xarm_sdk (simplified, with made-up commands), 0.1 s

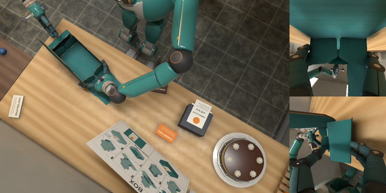R 452 -195 105, 25 76 -61, -10 -60 -79, 62, tips 0 -40 145, 12 39 147, -12 39 147. L 499 55 43, -15 -83 -54, 98 -20 3, 126, tips 0 80 143, 12 -76 146, -12 -76 145. Base. Camera 636 465 1105, -17 -13 -98, -57 82 -1
right.set_servo_cartesian([452.5, -194.6, 104.7, -127.4, -4.2, -14.8])
right.set_gripper_position(418)
right.move_thumb(0.0, -40.4, 145.4)
right.move_index(11.5, 38.9, 146.6)
right.move_middle(-11.5, 38.6, 146.8)
left.set_servo_cartesian([498.8, 54.8, 42.5, 176.5, 57.0, 75.8])
left.set_gripper_position(850)
left.move_thumb(0.0, 80.5, 142.7)
left.move_index(11.5, -75.9, 145.7)
left.move_middle(-11.5, -76.1, 145.3)
base.move(0.0, 0.0, 0.0)

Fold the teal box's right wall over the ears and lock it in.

right.set_servo_cartesian([456.2, -189.5, 80.6, -118.1, -2.2, -14.1])
right.set_gripper_position(365)
right.move_thumb(0.0, -33.4, 144.9)
right.move_index(11.5, 34.1, 146.0)
right.move_middle(-11.5, 33.4, 146.3)
left.set_servo_cartesian([498.7, 54.7, 41.5, 176.6, 56.9, 75.8])
left.set_gripper_position(838)
left.move_thumb(0.0, 75.6, 144.9)
left.move_index(11.5, -72.6, 147.1)
left.move_middle(-11.5, -72.7, 146.9)
